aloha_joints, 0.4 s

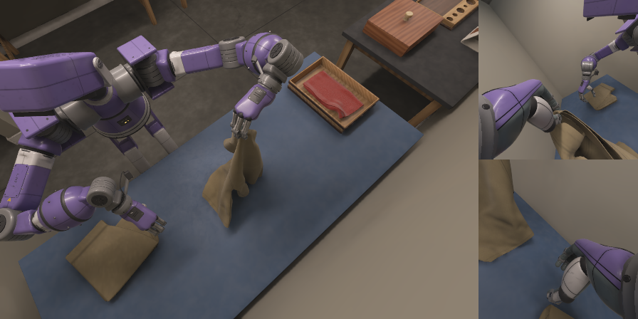R joints 103 52 -75 128 55 -79 60, 475 -110 203, 0 0 -100, 96 27 0, 50, tips 15 15 124, 21 79 125, 4 80 125, -13 80 122. L joints 127 60 -64 71 136 -91 -50, 503 265 464, 9 -38 -92, -20 90 -39, 0, tips 12 -47 120, 18 -60 125, 4 -60 125, -13 -55 122. Torso joints 432. Base. Camera 778 65 1059, -32 22 -92, 62 78 -3
[2.209, 1.043, -1.124, 1.232, 2.378, -1.580, -0.869, 0.00, 0.012, -0.047, 0.120, 0.018, -0.060, 0.125, 0.004, -0.060, 0.125, -0.013, -0.055, 0.122, 1.799, 0.906, -1.306, 2.236, 0.960, -1.384, 1.042, 0.52, 0.015, 0.015, 0.124, 0.021, 0.079, 0.125, 0.004, 0.080, 0.125, -0.013, 0.080, 0.122, 0.432, 0.000, 0.000, 0.000]

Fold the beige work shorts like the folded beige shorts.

[2.339, 1.011, -1.105, 1.209, 2.396, -1.553, -0.722, 0.00, 0.020, -0.073, 0.105, 0.019, -0.038, 0.116, 0.004, -0.049, 0.120, -0.013, -0.055, 0.122, 1.805, 0.907, -1.302, 2.238, 0.965, -1.388, 1.041, 0.52, 0.015, 0.014, 0.124, 0.021, 0.079, 0.125, 0.004, 0.079, 0.125, -0.013, 0.079, 0.122, 0.430, 0.000, 0.000, 0.000]
